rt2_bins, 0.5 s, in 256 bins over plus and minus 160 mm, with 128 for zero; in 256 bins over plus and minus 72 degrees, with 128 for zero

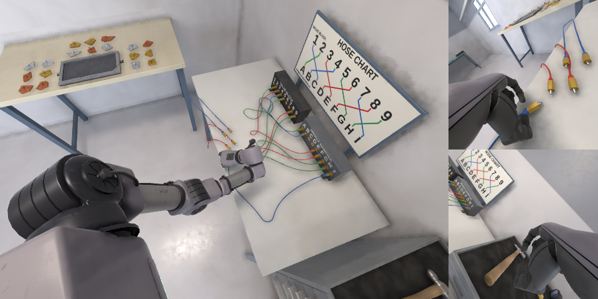R 406 -311 296, 48 -15 -86, 87 20 45, 12, tips 16 27 109, 23 66 110, 5 44 74, -11 40 66, -27 37 59. L 423 391 10, 8 9 -99, 71 -70 0, 12, tips 15 -27 108, 23 -66 110, 5 -43 74, -11 -40 66, -27 -38 59. Base. Head 59 62. Camera 193 55 896, 24 40 -88, 86 -51 0

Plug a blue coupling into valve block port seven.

0 128 128 128 128 128 128 222 128 128 128 128 128 128 128 128 128 128 128 128 128 128 128 129 128 119 128 128 128 224 128 127 128 128 129 128 128 128 128 128 128 128 128 128 128 128 128 128 128 128
